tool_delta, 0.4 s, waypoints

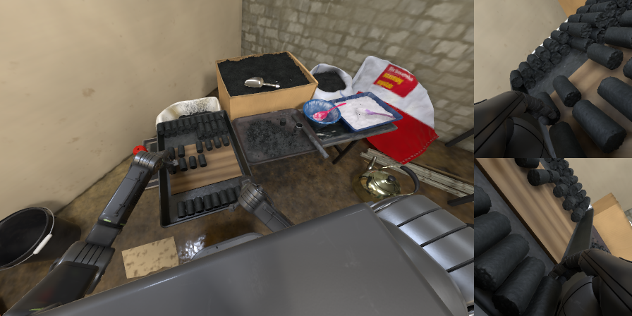R 42 648 262, 20 98 6, -29 0 96, 58, tips 13 4 105, 20 75 106, 6 75 106, -9 36 47, -18 35 43. L -305 628 376, 3 100 1, 25 0 -97, 72, tips 13 3 105, 20 -81 106, 6 -81 105, -8 -34 55, -18 -33 50. Base. Camera 682, 0 84 55, 100 0 0

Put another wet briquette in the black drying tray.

R500500498500500500506t500497500i500503500m500503500r500500500l501499501 L499500513500499501473t500492500i500506500m500509500r500500500l500500500 B500500500
